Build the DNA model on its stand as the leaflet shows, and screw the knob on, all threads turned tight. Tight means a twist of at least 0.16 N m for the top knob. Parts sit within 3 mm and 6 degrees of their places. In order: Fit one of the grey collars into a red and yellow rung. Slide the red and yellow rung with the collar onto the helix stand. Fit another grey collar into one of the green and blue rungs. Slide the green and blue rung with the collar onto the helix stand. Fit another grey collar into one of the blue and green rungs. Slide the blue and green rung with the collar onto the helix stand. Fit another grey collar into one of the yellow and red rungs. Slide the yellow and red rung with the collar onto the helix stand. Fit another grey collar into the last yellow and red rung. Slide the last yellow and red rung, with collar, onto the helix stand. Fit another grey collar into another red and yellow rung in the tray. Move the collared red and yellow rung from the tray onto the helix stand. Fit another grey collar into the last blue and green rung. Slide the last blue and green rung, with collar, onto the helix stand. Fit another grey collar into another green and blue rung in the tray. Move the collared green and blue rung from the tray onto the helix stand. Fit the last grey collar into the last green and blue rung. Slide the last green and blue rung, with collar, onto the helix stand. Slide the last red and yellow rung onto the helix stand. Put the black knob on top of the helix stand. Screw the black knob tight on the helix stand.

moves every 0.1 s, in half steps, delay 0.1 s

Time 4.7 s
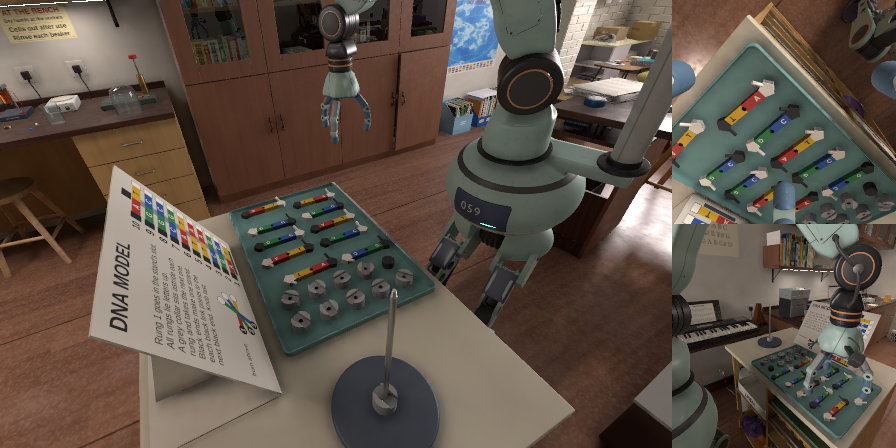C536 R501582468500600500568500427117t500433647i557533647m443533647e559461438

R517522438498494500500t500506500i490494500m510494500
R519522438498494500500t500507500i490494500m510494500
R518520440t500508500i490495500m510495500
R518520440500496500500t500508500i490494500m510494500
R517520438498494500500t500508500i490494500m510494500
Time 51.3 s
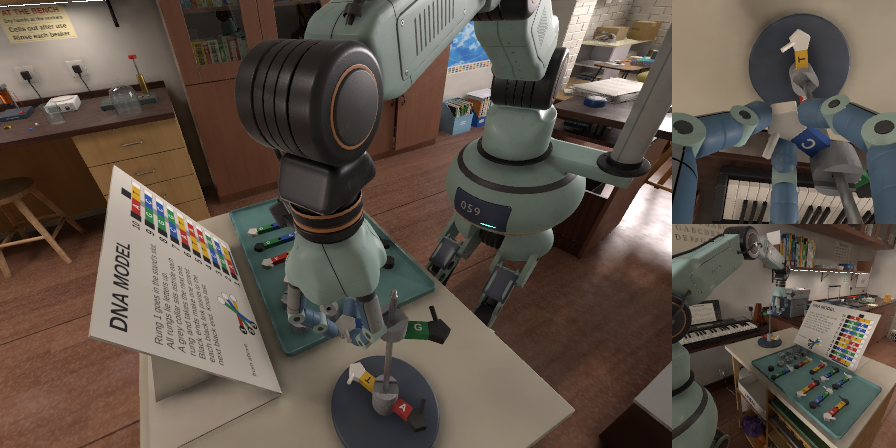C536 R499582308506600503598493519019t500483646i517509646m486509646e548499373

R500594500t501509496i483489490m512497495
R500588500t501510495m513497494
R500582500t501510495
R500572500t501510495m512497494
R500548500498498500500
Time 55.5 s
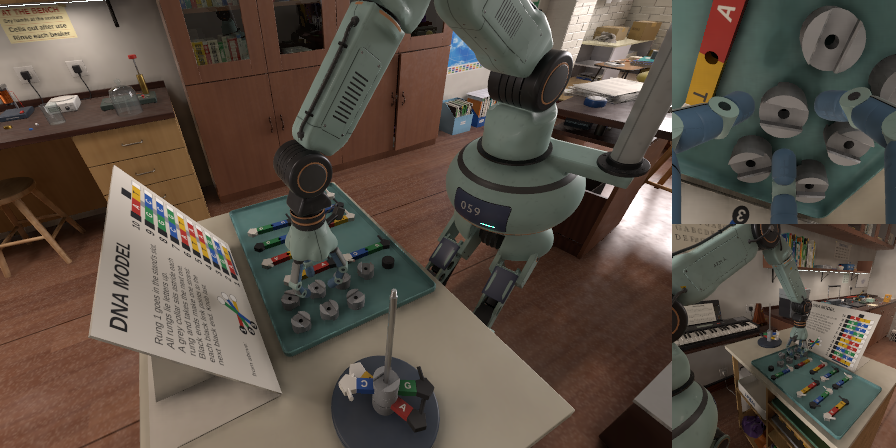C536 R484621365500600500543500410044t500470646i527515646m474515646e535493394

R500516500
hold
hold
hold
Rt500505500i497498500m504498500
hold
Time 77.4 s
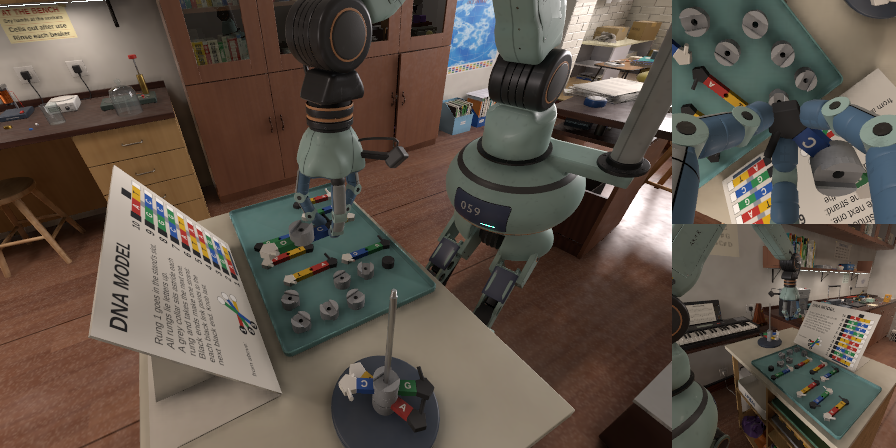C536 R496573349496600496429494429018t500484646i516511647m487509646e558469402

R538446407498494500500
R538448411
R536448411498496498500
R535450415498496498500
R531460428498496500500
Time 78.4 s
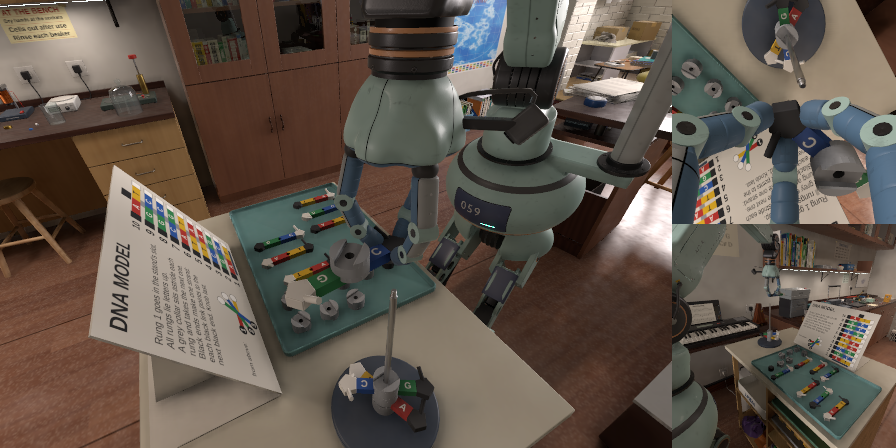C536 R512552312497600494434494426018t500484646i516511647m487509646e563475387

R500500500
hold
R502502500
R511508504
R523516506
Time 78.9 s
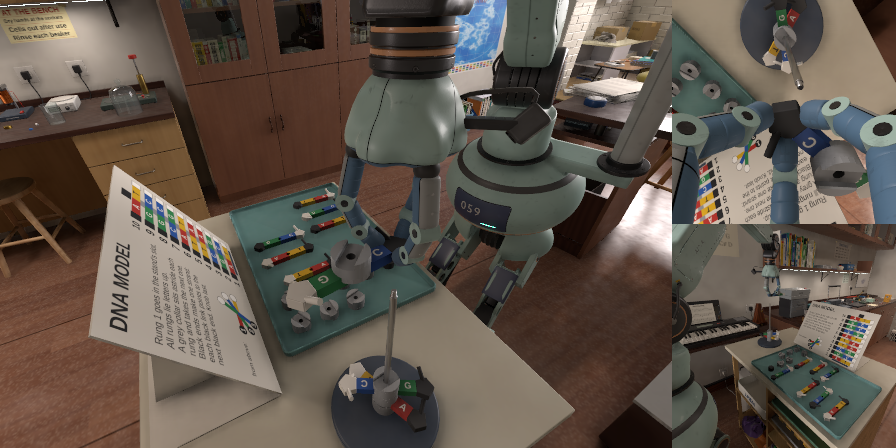C536 R512552312497600494434493426018t500484646i516511647m487509646e563475387

R531520509
R535522510500502500500i481488489m515496493
R535524510
R533522510
R521518506
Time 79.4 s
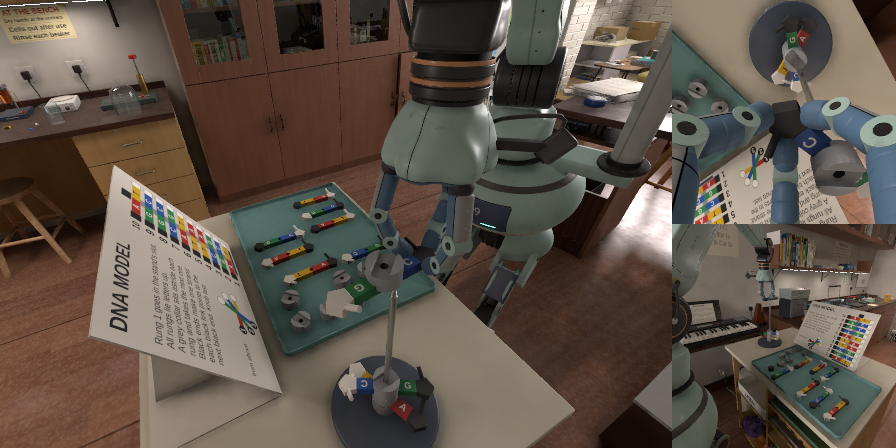C536 R521558314497600494433493426018t500485646i516511647m487509646e567471390

R508512501
R502514500
R500514500
R500512502
R501512504
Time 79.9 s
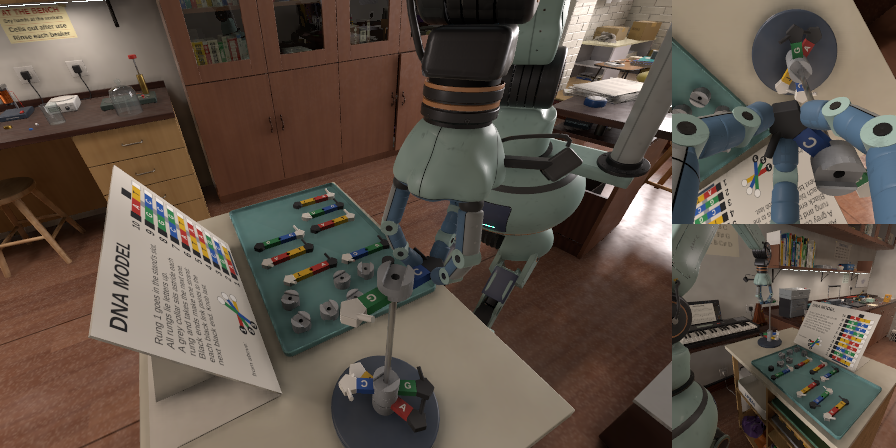C536 R523562315497600494433493426018t500485646i516511647m487509646e567470390

R502508500
R501504496
R498502498
R498502502
R498502500
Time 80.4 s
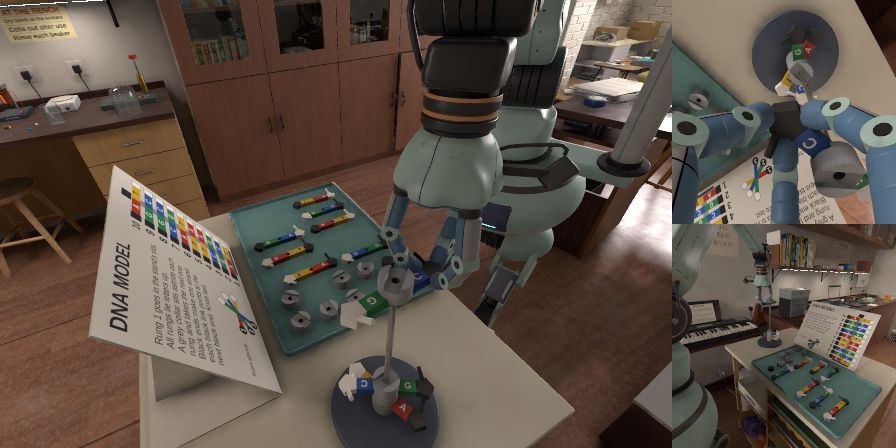C536 R523564315497600494433493426018t500485646i516511647m487509646e567471390

R501500496
R500500498
R497500504
R497502504
R500502500
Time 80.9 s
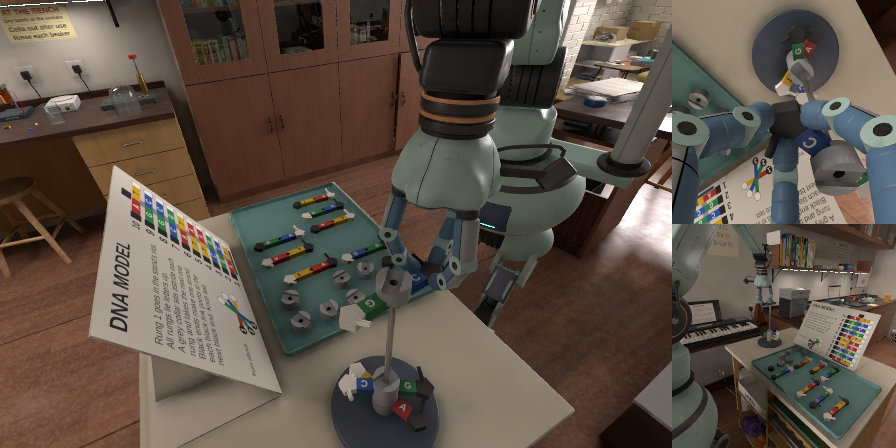C536 R523564315497600494433494426018t500485646i516511647m487509646e567471390

R502502498
hold
hold
R500504500
R500510500
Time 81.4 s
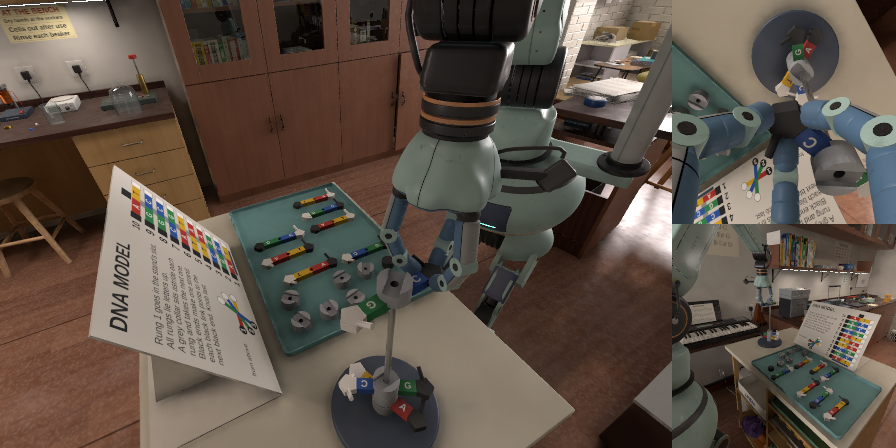C536 R523564315497600494433493426018t500485646i516511647m487509646e567471389

R500522500
R500538500
R500558500
R500574500t499512494i480487488m515496493
R500582500
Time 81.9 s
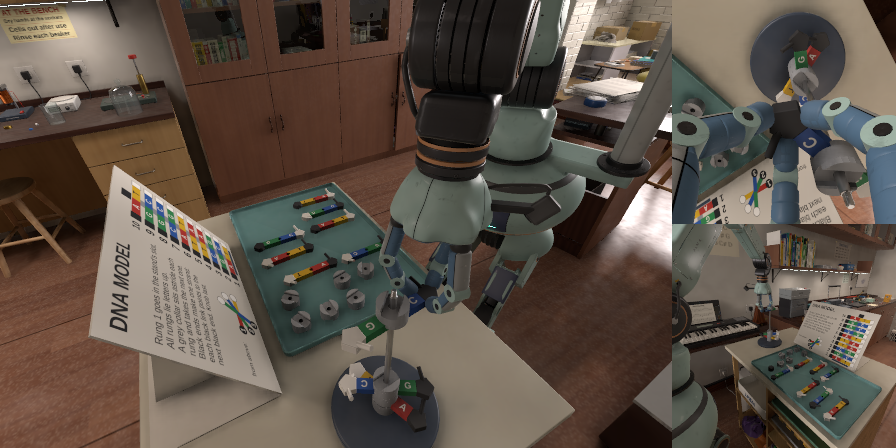C536 R523575315497600494433494426018t500485646i516511647m487509646e565473387

R500582500
R502584500
R500580498
R500572500500502500500
R500558500
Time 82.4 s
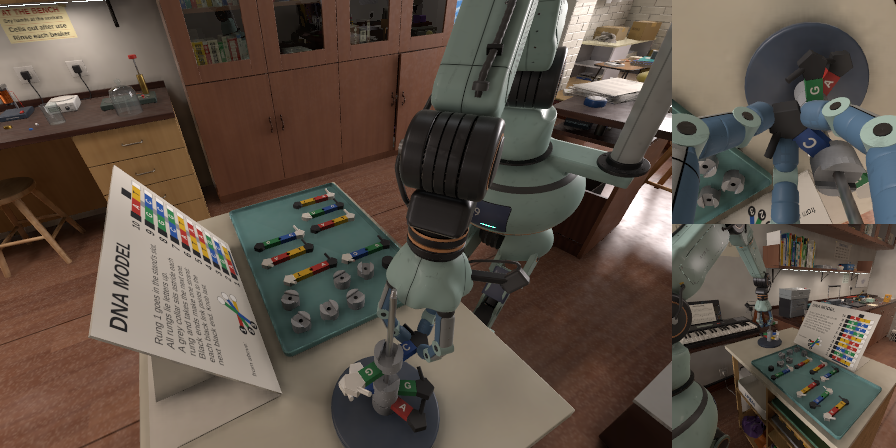C536 R523598315498600494433494426018t500485646i516512647m487509646e561481380

R502538500
R500522500
R500512500
R500508500
hold
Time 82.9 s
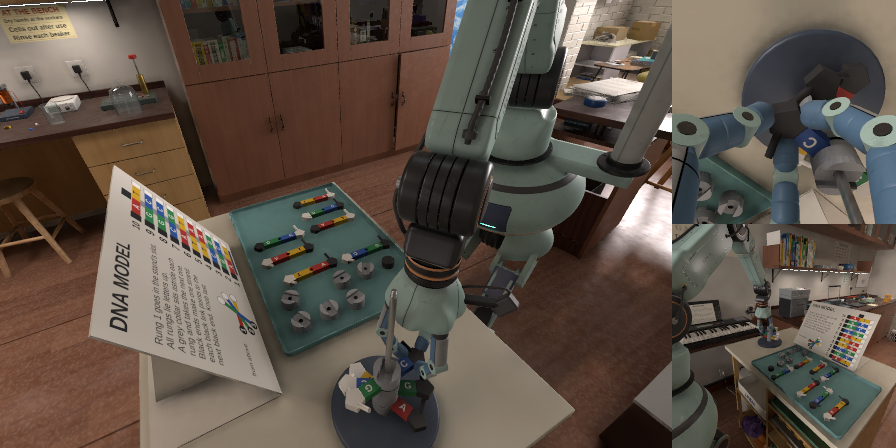C536 R523606315497600494432494427018t500485646i516511647m487509646e559486376

hold
hold
Rt500506497i489493494m508498497
R500498500t500499500i499500500m501500500
R500496500t500498500i502501500m498501500
R500496500t500496500i503502500m496502500
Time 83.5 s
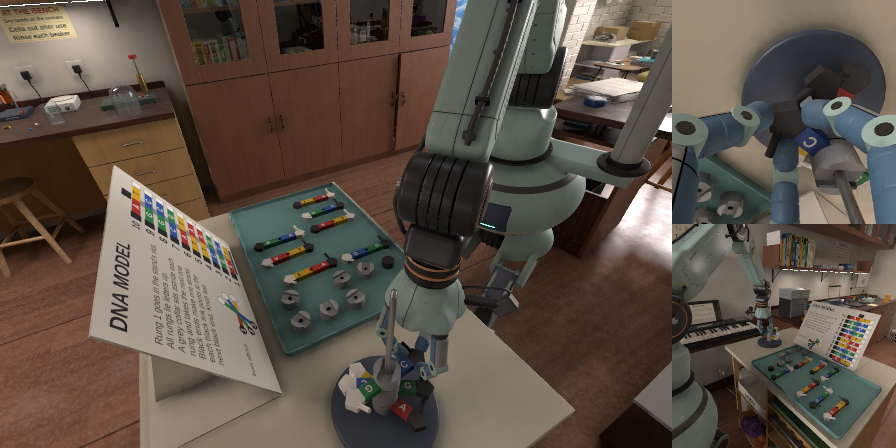C536 R523606315497600494432494427020t500483646i517512647m486509647e559486376

R500492500t500489500i508504499m490505500
R502484500t500487500i511505499m487507500
R507474505i507502499m491504500
R512466514i503500500
R511466532500502500500
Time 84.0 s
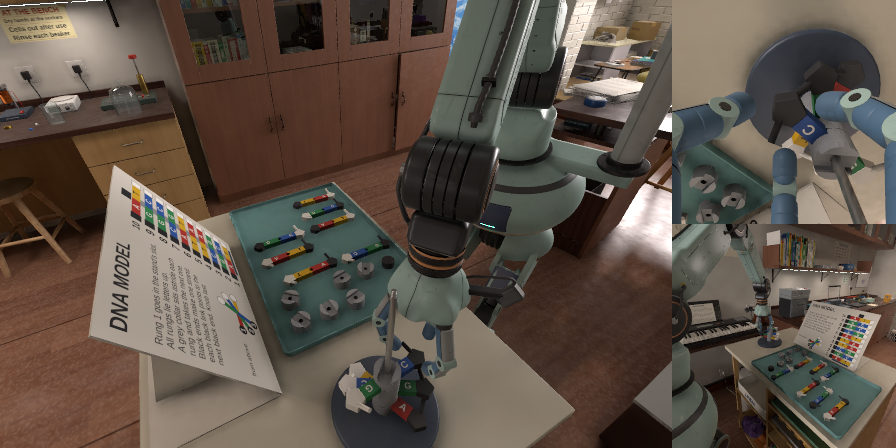C536 R524602316497600494432494427044t500471646i526517646m475515647e560484378

R504472549502506500500
R487490565502508498500
R469510576505510497500
R455530582505512497500
R448540580504512499500
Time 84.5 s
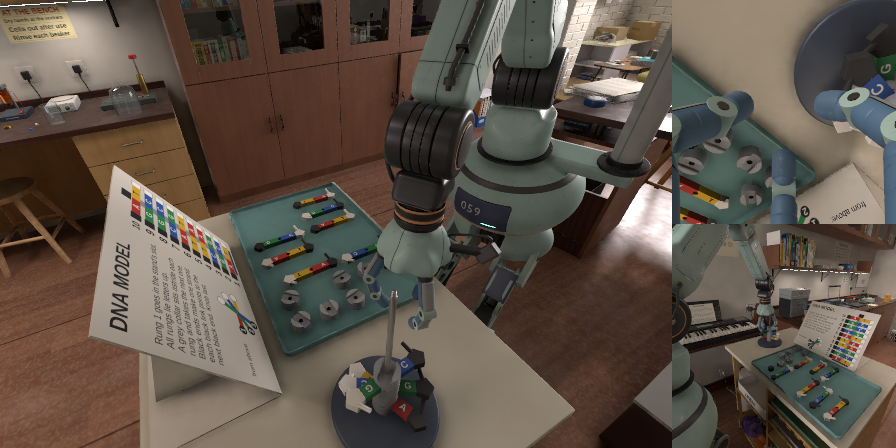C536 R522598330498600495428495431045t500469646i527516647m474515647e560476386

R445548582504514499500
R448552578504512499500
R454550569504510499500
R462546556502510498500
R473540540
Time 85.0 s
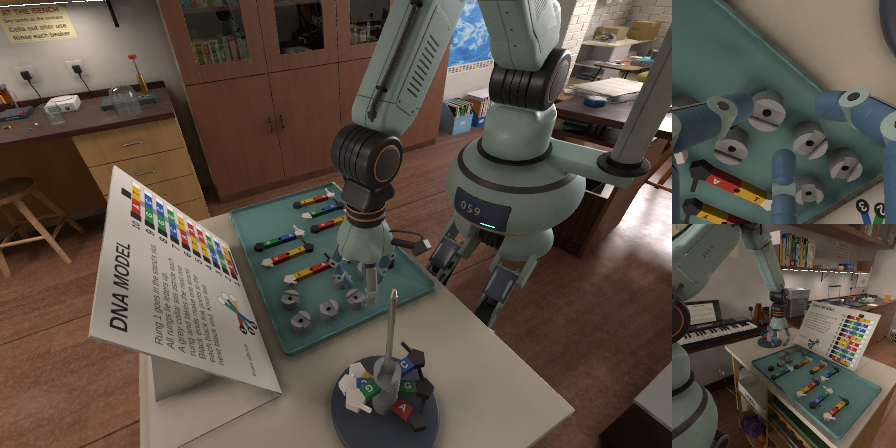C536 R507612353500600499420499440045t500469646i527516647m474515647e550481390

R486532524502502500500
R494522509502502500500
R498514502
hold
hold
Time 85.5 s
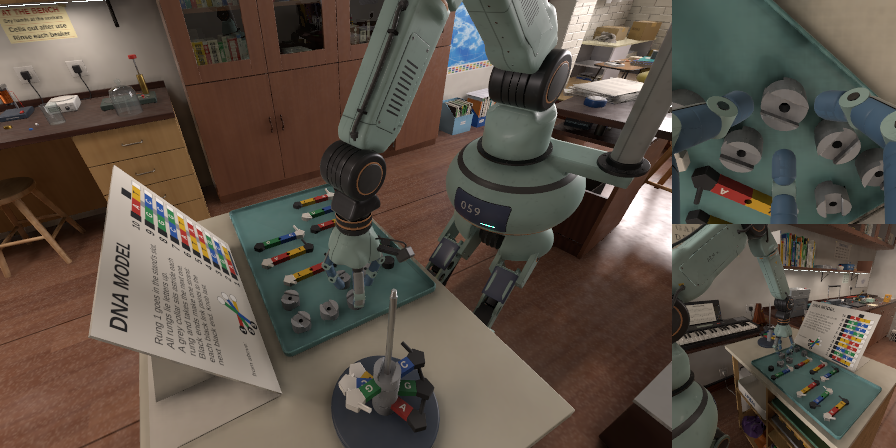C536 R504619358500600500418500442045t500469646i526516647m474515647e545485390

hold
R500510500
R500522498
R502526498
R502522500
R500514500
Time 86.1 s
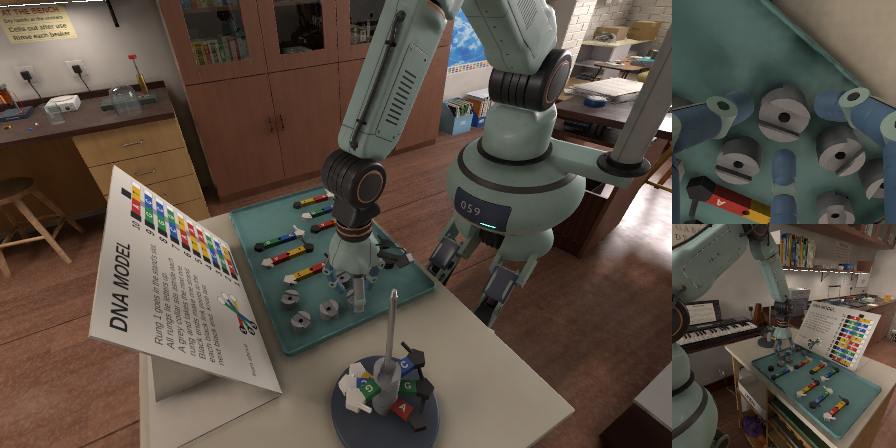C536 R504623358500600500418500442045t500469646i526516647m474515647e543488389

hold
hold
hold
Rt500504501i496497500m504498500
hold
Rt500504500i496497500m504497500
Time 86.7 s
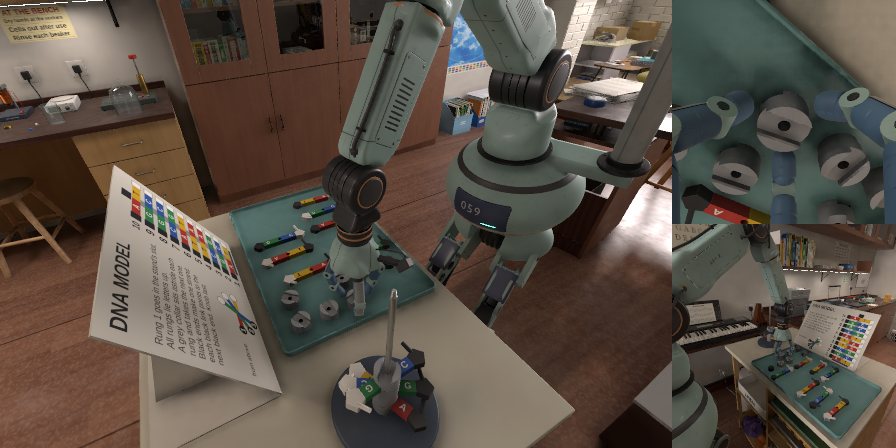C536 R504624358500600500418500442044t500470646i526515647m474515647e543489388

Rt500506500i496498500m504497500
Rt500506500i496498500m504497500
Rt500505500i495498500m504498500
Rt500502499i497499499m503499499
R500500500t500504498i494496497m506497497
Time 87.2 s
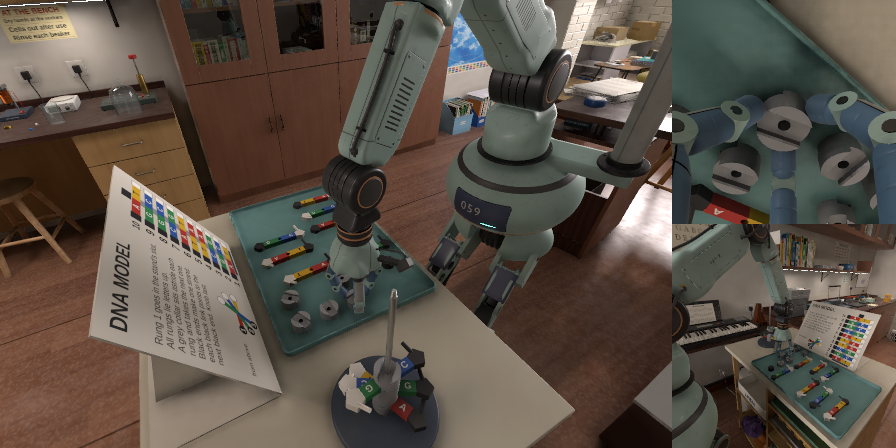C536 R504624358500600500418500442032t500477647i521512647m479512647e543489388

R500496500
R500488500
R495478505500498500500
R487472514500496500500i494497498
R471472527500492500500
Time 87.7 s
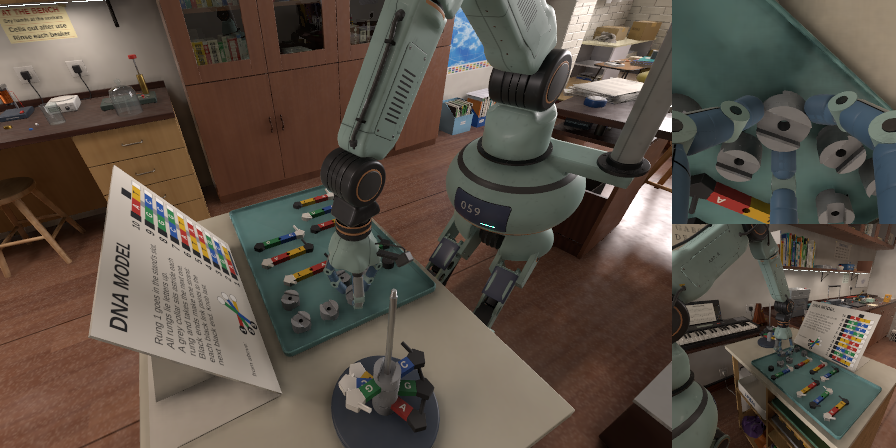C536 R503621358500600500419500441031t500477647i521512647m479512646e543487390

R454476543500486500500
R437484558500480500500
R425494568502478500500
R420500574502476500500
R418502575500476500500
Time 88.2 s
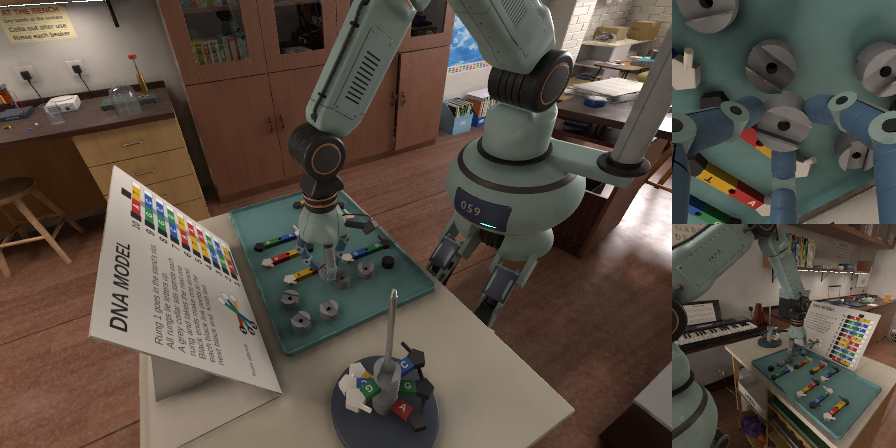C536 R487616373500600500430500429031t500477647i521512647m479512646e539486397

R423502572500476502500
R427504571502478502500
R440506557502482500500
R456512541500486500500
R473514526500492502500
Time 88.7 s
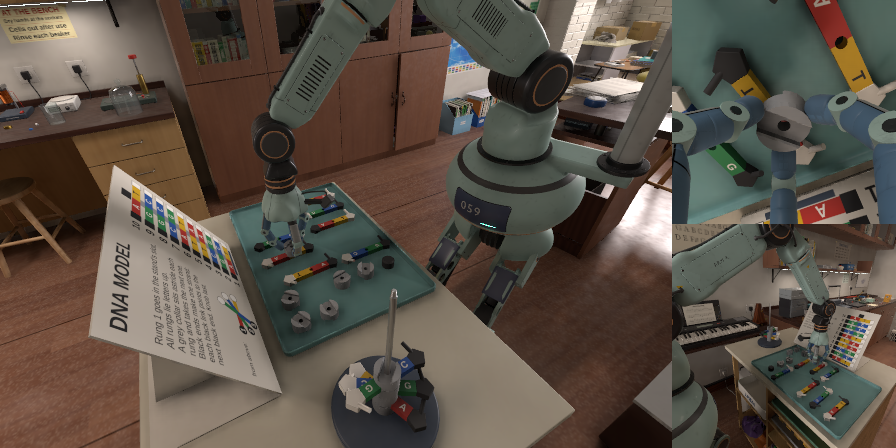C536 R470617390501600500444500417031t500477647i521512647m479512646e529492407

R488510512
R495506503
hold
R500502500
hold
R500500498500498500500
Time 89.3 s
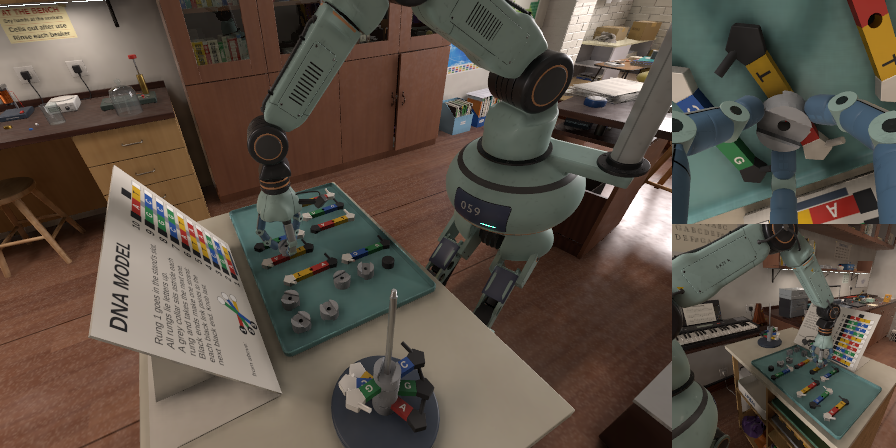C536 R466620393500600500447500415031t500477647i521512647m479512646e526495409

hold
R500500500
R500502500
R500506498
R500510498500498500500
R500512498
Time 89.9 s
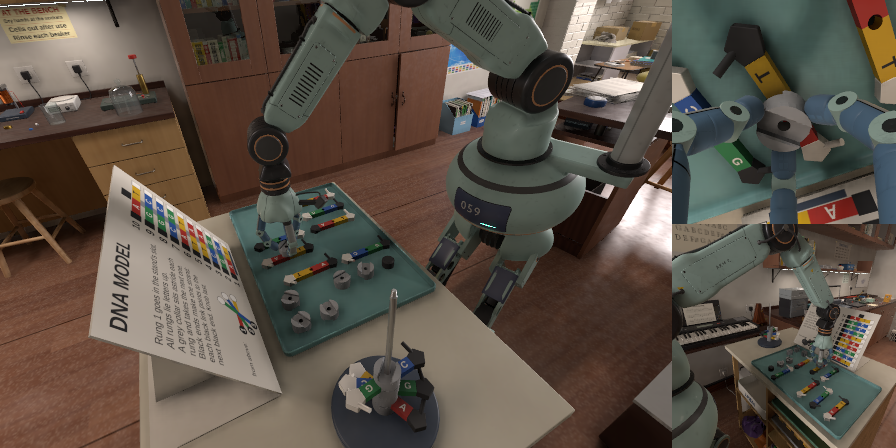C536 R466621393500600500448500414031t500477647i521512647m479512646e526496408

R500512498500498500500
R500508500
R500504500
hold
R502502500
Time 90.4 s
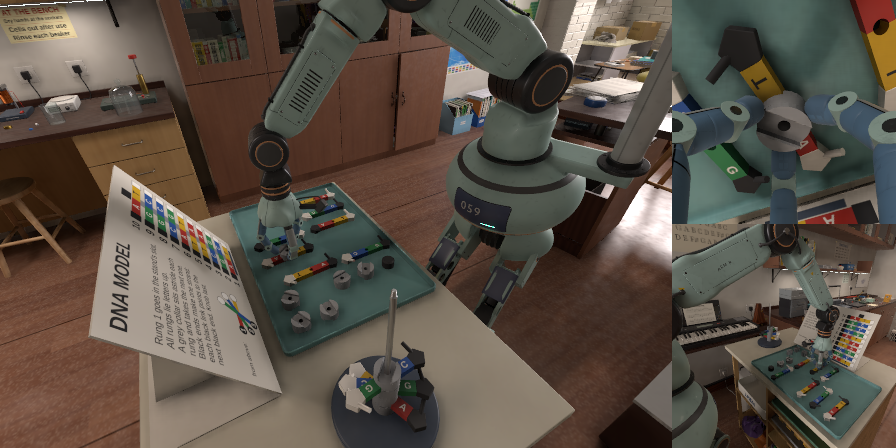C536 R466623393500600500449500414031t500477647i521512647m479512646e525497408

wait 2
Rt500502499i497498499m502498499
Rt500499500i500499500m501500500
Rt500498500i502501500m498501500
Rt500497500i503502500m497502500
hold
Rt500498500m499501500
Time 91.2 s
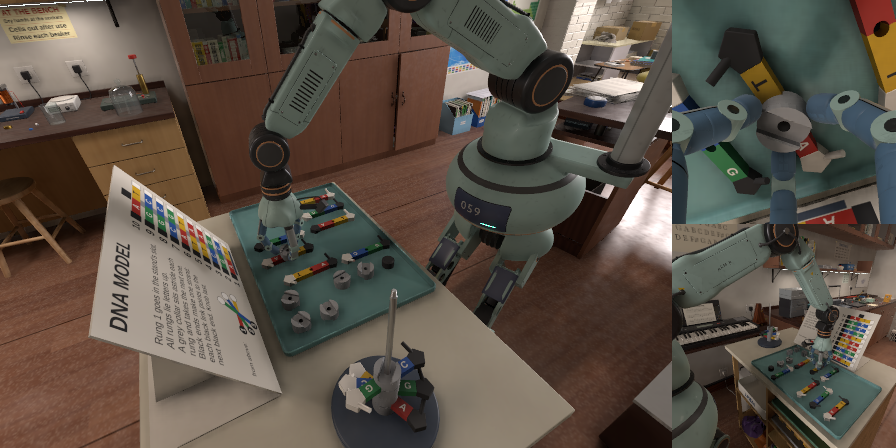C536 R466623393500600500449500414035t500475647i523513647m478513646e525497408

hold
Rt500499500
R498496500
R500488500
R504480503500502500500
R509472506500506500500
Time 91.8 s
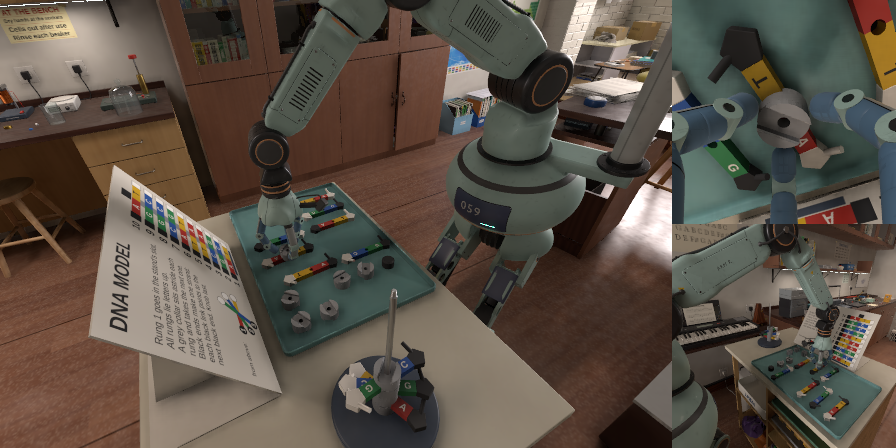C536 R466622393500600500449500414039t500473647i524514647m476514646e526496408

R520474512498516502500
R537484523497528504500
R542498526497530504500
R539512523497526504500
R526526517500518502500
